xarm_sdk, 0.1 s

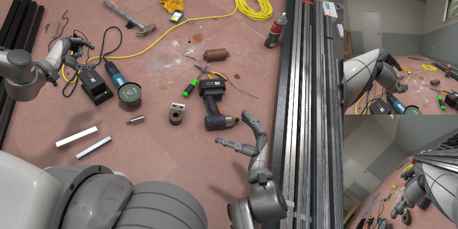R 408 -429 307, 68 72 -13, 73 -68 6, 104, tips 9 -10 133, 25 112 135, 7 113 135, -11 113 131. L 610 38 358, 47 -62 -63, -87 -17 -47, 29, tips 13 -18 134, 16 -79 135, 7 -47 80, -11 -44 71. Camera 47 -251 941, 52 1 -85, 7 -100 3
right.set_servo_cartesian([408.3, -429.1, 307.0, 156.0, -81.7, 70.8])
right.set_gripper_position(850)
right.move_thumb(8.8, -10.0, 133.1)
right.move_index(24.9, 112.2, 134.9)
right.move_middle(6.5, 112.7, 135.3)
right.move_ring(-11.4, 113.1, 131.3)
left.set_servo_cartesian([609.9, 38.0, 358.2, -143.4, -38.0, -103.5])
left.set_gripper_position(237)
left.move_thumb(13.2, -18.0, 134.0)
left.move_index(16.2, -79.4, 135.3)
left.move_middle(6.6, -46.8, 79.6)
left.move_ring(-11.1, -43.7, 71.5)

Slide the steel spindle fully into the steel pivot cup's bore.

right.set_servo_cartesian([433.8, -411.2, 301.4, 158.6, -77.3, 71.1])
left.set_servo_cartesian([604.5, 27.2, 344.1, -146.4, -23.8, -113.8])
left.set_gripper_position(174)
left.move_thumb(14.3, -26.0, 133.5)
left.move_index(17.0, -74.0, 134.8)
left.move_middle(6.6, -46.8, 79.5)
left.move_ring(-11.2, -43.7, 71.4)
